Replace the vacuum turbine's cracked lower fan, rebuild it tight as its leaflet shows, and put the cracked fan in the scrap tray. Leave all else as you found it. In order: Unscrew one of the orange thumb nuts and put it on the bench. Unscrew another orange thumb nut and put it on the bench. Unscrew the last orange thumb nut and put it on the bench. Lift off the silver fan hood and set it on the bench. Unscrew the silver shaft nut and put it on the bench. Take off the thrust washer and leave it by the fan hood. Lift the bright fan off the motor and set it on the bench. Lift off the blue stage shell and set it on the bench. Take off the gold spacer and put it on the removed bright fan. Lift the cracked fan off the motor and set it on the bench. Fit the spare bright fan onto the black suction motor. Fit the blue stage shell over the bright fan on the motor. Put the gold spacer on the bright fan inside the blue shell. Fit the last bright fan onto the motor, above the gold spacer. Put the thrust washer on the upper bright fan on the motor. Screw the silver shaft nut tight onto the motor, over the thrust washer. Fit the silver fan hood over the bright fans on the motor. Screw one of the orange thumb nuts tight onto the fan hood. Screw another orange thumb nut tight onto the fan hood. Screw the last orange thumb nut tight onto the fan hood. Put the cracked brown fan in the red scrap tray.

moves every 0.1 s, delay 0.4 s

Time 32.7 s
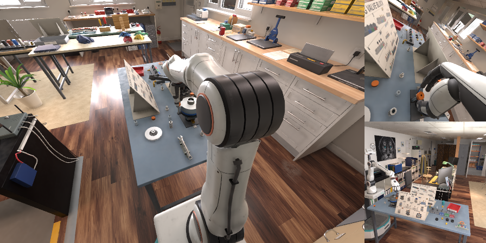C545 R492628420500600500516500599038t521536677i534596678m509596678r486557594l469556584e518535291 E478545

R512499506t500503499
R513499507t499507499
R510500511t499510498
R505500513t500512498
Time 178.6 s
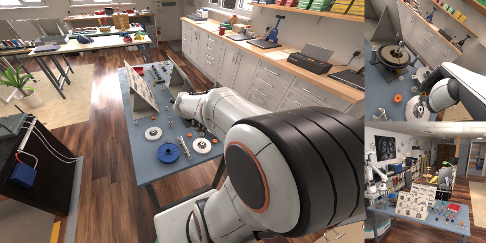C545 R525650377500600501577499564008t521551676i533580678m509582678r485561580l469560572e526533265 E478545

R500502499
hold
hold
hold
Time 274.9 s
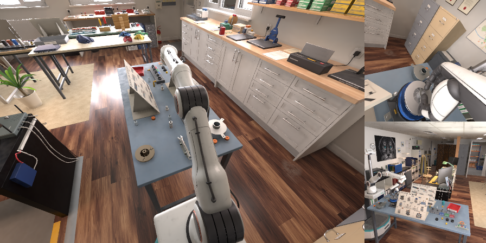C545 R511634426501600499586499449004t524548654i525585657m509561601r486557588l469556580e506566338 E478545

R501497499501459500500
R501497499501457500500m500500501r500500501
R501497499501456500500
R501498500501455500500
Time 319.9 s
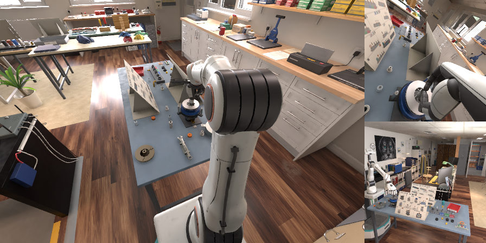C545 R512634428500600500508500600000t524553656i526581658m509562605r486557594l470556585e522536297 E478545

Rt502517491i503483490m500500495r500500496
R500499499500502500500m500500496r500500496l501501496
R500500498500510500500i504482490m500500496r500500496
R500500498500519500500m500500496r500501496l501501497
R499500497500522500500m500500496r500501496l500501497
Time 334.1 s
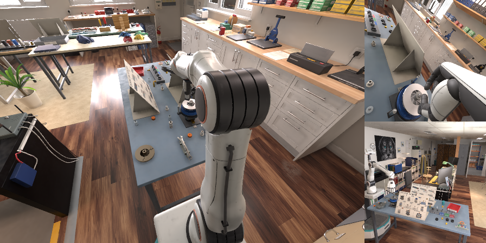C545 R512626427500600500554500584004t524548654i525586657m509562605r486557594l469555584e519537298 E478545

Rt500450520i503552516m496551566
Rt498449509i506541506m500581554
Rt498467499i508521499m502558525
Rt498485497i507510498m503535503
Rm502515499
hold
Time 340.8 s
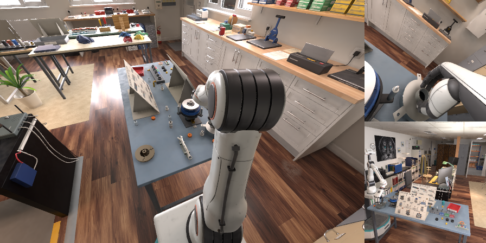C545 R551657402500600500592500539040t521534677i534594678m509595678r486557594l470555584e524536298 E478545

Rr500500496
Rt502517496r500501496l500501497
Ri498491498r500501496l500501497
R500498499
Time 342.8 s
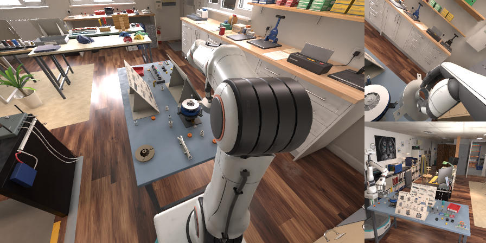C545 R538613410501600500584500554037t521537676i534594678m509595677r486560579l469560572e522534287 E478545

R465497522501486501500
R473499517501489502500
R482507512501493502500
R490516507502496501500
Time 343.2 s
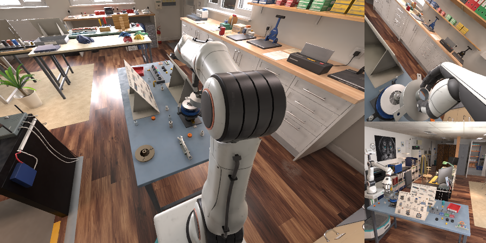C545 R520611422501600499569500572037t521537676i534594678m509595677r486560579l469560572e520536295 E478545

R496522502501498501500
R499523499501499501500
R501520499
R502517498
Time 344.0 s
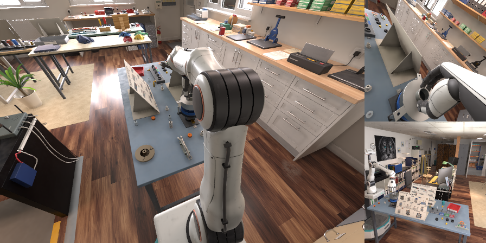C545 R511625428500600500559500581037t521537676i534594678m509595677r486560579l469560572e518538301 E478545

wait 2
R501499498
hold
R500500498
R500501498
R500503498
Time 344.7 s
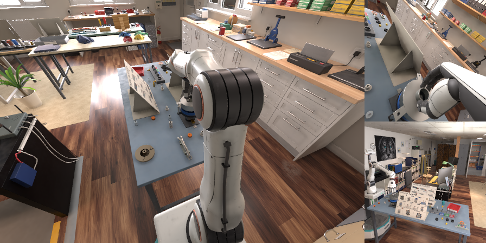C545 R511626429500600500559500581037t521537676i534594678m509595677r486560579l469560572e518538301 E478545

R500504499
R500505499
R501505499
hold
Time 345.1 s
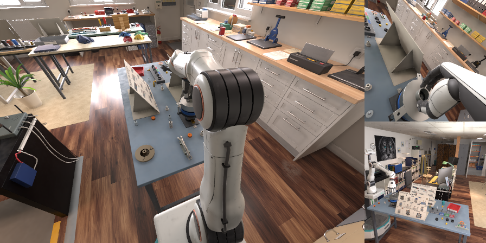C545 R511626428500600500559500581037t521537676i534594678m509595677r486560579l469560572e518538301 E478545

hold
R500498499
hold
R500499499
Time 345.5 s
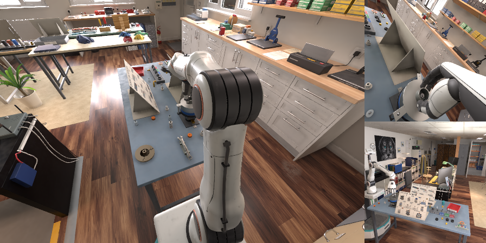C545 R511629428500600500559500581037t521537676i534594678m509595678r486560579l469560572e517538301 E478545

R501501499
R501504499
hold
R500500499
hold
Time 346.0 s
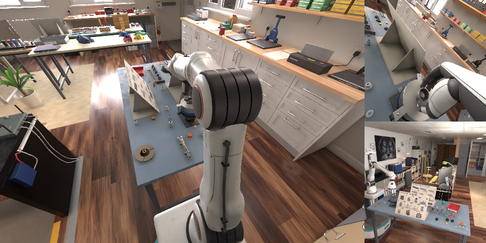C545 R511630428500600500559500581037t521537676i534594678m509595678r486560579l469560572e517538301 E478545

hold
Rt502513497i499493498m500494498
Rt500499500i500499500m500499500
Ri500501500m500501500
Rt500499500i500502500m500502500
Rt500499500i500502500m500503500
Rt500498500i500503500m500503500
R501500499t500493500i500508500m500506500r500500504l501497503
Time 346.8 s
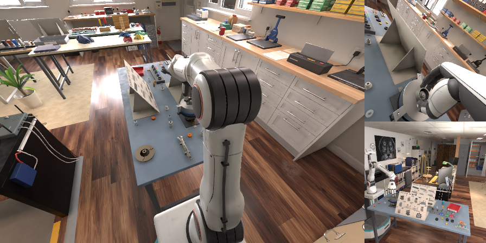C545 R511631428500600500559500580041t521534677i534595678m509597678r486560579l469560572e517538302 E478545

Rt500494500r500498505l500498504
Rt500497500m500504500r500497510l501497508
Rl500500505
Rr500500505l501499503
Rr500500503l501500502
Rr500500503l501500502
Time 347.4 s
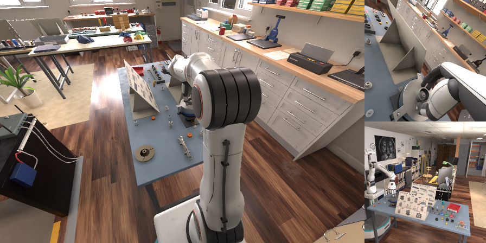C545 R511631428500600500559500580054t521528676i534603678m509603678r486559584l469557576e517538302 E478545

Rl500500502
Rr500500502l500500503
R500494499
R500486499
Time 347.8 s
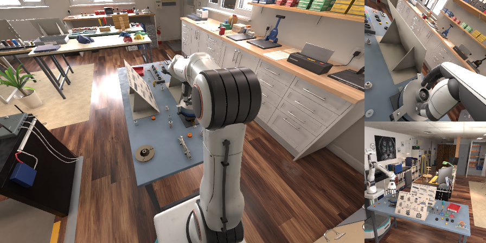C545 R511631428500600500559500580054t521529676i534604678m509604678r486558592l470556581e517538302 E478545

R502480497500501500500l501499501
R504479493500502500500
R508483488500503500500
R512490481500505500500
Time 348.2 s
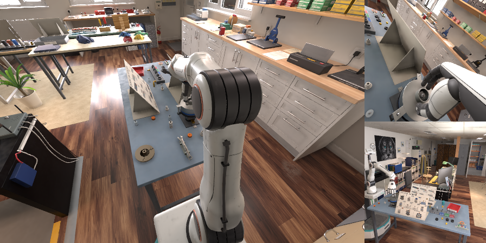C545 R511628428500600500559500580054t521529676i534604678m509604678r486558593l469556584e517538301 E478545

R517499473500507500500
R523503465500510500500
R525505461499511500500
R523506463499510500500
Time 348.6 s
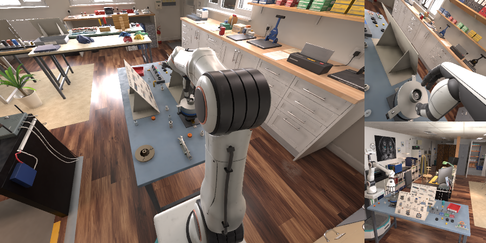C545 R514622423500600500563500577054t521529676i534604678m509604678r486557594l470555585e519536296 E478545

R519507470499508499500
R514508478499506499500
R513514480499506499500
R514522478499506500500
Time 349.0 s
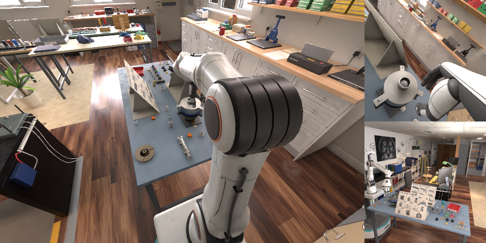C545 R524624408499600501574500567054t521529676i534604678m509604678r486557594l470555585e522533284 E478545

R516530474499507500500
R519535471499508500500
R521538468499509499500
R521538467500510499500
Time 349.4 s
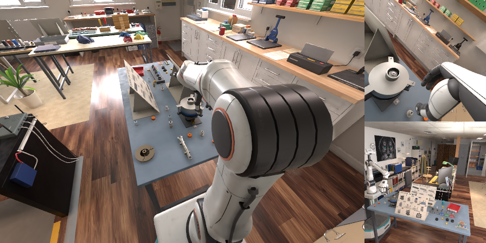C545 R530630398500600501580500560054t521529676i534604678m509604678r486557594l470555585e523533278 E478545

R519536469500509500500
R518533472500508500500
R515527476499507499500
R510518484499504499500
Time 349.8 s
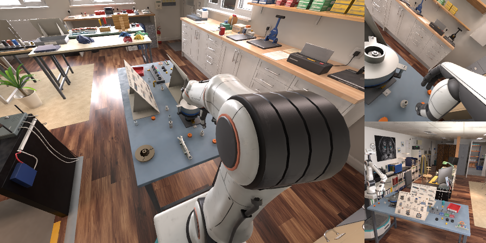C545 R539647385500600500588500548054t521529676i534604678m509604678r486557594l470555585e523532275 E478545

R506510491499503499500
R502504496
R500500499500500500500
hold
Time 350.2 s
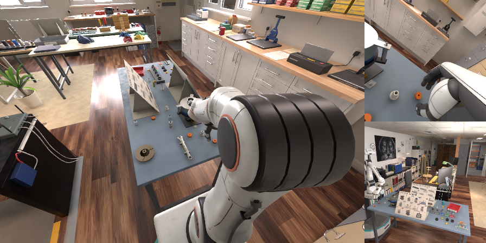C545 R546659375500600500592500540054t521529676i534604678m509604678r486557594l470555585e524532275 E478545

hold
R500504505t500505500i499495500m500495500
R500509509
R500513508i500495500m500495500
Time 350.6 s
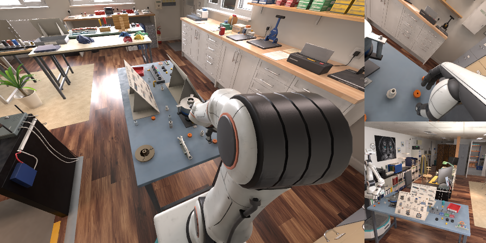C545 R546660374500600500592500539054t521529676i534604678m509604678r486557594l470555585e524532275 E478545

R500514504t500504500i500496500m500496500
R500512501t500499500i501500500m499500500
R500508500t500506499i500497499m500497499r500500499l500500499
R500504500t500501500i500499500m500499500r500499500l500501500
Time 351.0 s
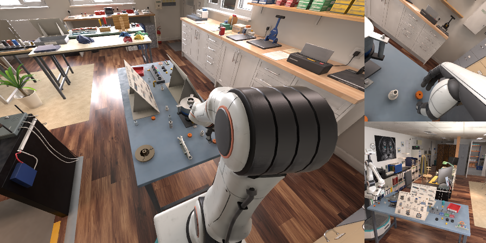C545 R546663377500600500592500539045t521533676i533599678m509599678r486557594l470555585e523533281 E478545

Rt500505499i499497499m500497499r500500499l500500499
Rt501513497i499493499m500494498r500501496l500501497
Rt500500501i500500501m500500501r500500501l500500501
Rt500501500i500500501m500500501r499500500l501500500
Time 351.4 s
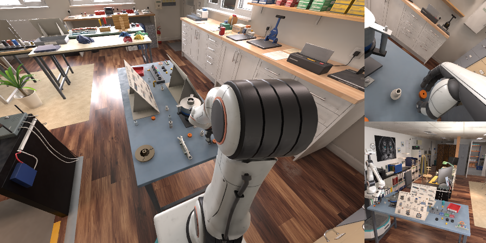C545 R546667377500600500592500539038t522537676i534596677m509596677r486557593l470555584e523533284 E478545

Rt499496502i501500501m500499502r500499503l501499502
Rt500502501i500495500m500496500r500500501
Ri500495500m500495500l500500501
Rt500505500i500494500m500495500
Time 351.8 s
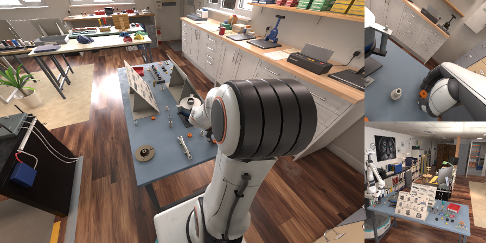C545 R546667377500600500592500539033t522541676i533594678m509595678r486557593l470556584e523533284 E478545

Rt500505500i500495500m500495500
Rt500505500i500495500m500495500
Rt500501500i500494500m500495500
Rt500505498i500497499m500498499l500500499
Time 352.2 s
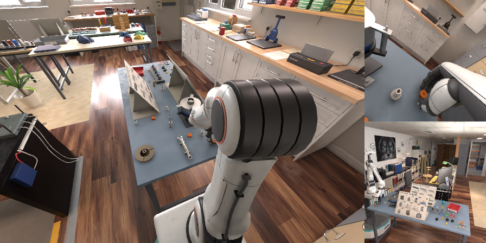C545 R546667377500600500592500539025t522543677i534589678m509589678r486557594l470555585e523533284 E478545

Rt501512496i499495498m500496497r500500496l500501497
Rt502520494i498494497m500494496l501501496
Rt502519494i498492497m500492496r500500496l501501496
Ri498491497r500500496l501501496
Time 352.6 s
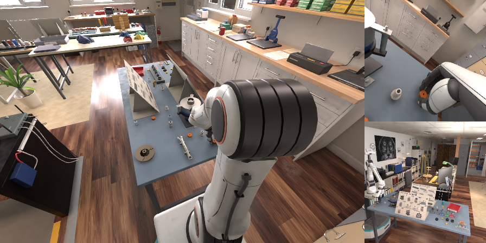C545 R546667377500600500592500539019t522544677i534584679m509585678r486557594l470555585e523533284 E478545

Rt501517495m499492497r500500496
Rr500501496l501501497
Rr500501496l500501497
hold
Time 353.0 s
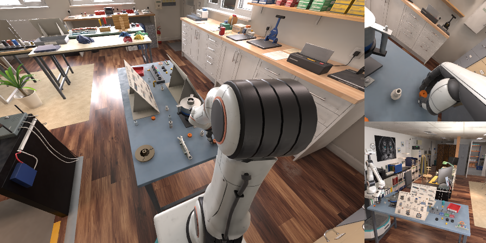C545 R546667377500600500592500539017t522547676i534585678m509586677r486557589l470557580e523533284 E478545

R500498500r499501496l500501497
R500490501
R498480504r499501497l500501497
R495473511500498500500
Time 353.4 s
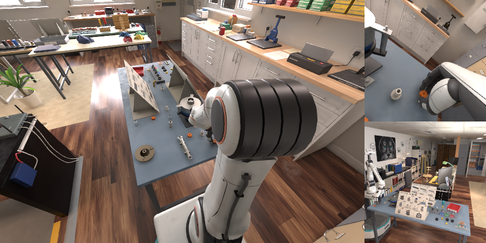C545 R546667377500600500592500539017t521547676i533585678m508586677r486558584l470558576e523533284 E478545

R492470519500497500500r500502498
R489465527499496500500
R486458533499495500500
R485455536500495500500
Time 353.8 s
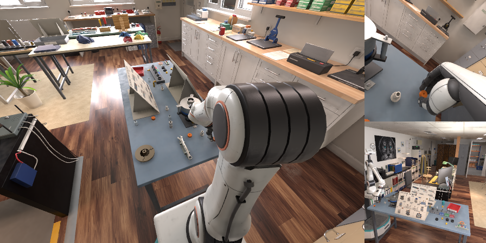C545 R545660380500600501592500540017t521547676i533585678m508586677r486559580l469559573e523533280 E478545

R485456536500495500500
R485457537500494500500
R484460537500494501500
R483470539501494501500
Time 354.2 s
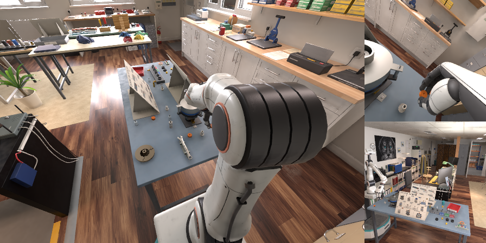C545 R539642393500600500589500546017t521547676i533585678m508586677r486560580l469559572e523533282 E478545

R482479544501493500500
R480488548501493500500
R478492552501493500500
R479497549501493501500
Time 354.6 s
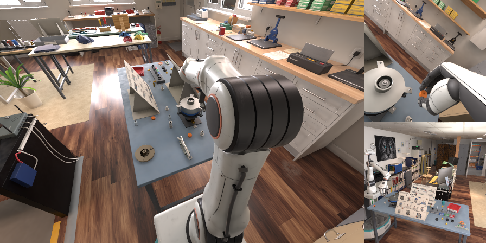C545 R532625411500600499584500554017t521547676i533585678m508586677r486560580l469559572e521534290 E478545

R481500546502493501500
R485503537502494501500
R489507526502496500500
R494511515502497500500
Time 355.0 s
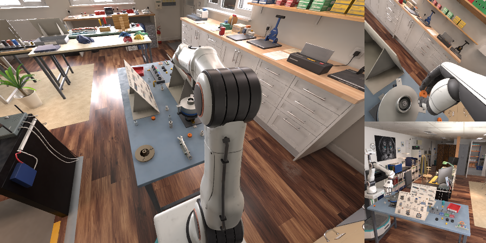C545 R522622432501600498578501562017t521547676i533585678m508586677r486560580l469559572e517541308 E478545

R497514508
R500509502
hold
hold
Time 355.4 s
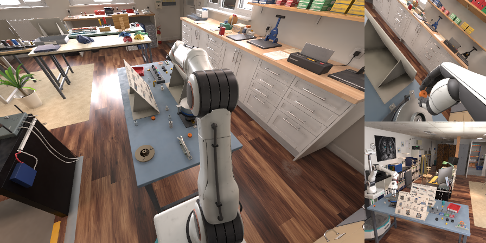C545 R517625445501600498574501568017t521547676i533585678m508586677r486560580l469559572e515547319 E478545

hold
R497500503
R493499507
R493500507
